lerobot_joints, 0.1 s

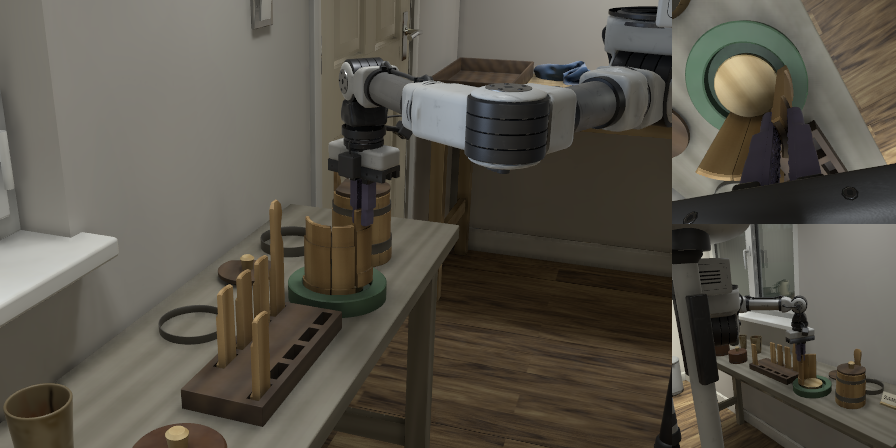R joints -72 91 91 121 -90 -88 -120, 646 81 158, 0 -1 -100, -94 33 0, 8. Torso joints 645. Base. Camera 229 1261 613, 34 -87 -35, -93 -37 0
{"j1.pos": -72.2, "j2.pos": 90.7, "j3.pos": 91.0, "j4.pos": 121.3, "j5.pos": -90.3, "j6.pos": -88.5, "j7.pos": -119.9, "grip.pos": 7, "t1.pos": 645.0, "forward.pos": 0.0, "left.pos": 0.0, "turn_left.pos": 0.0}

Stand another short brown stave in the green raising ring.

{"j1.pos": -72.0, "j2.pos": 90.6, "j3.pos": 91.2, "j4.pos": 121.1, "j5.pos": -89.7, "j6.pos": -88.2, "j7.pos": -120.0, "grip.pos": 0, "t1.pos": 645.0, "forward.pos": -0.2, "left.pos": 0.0, "turn_left.pos": 0.0}
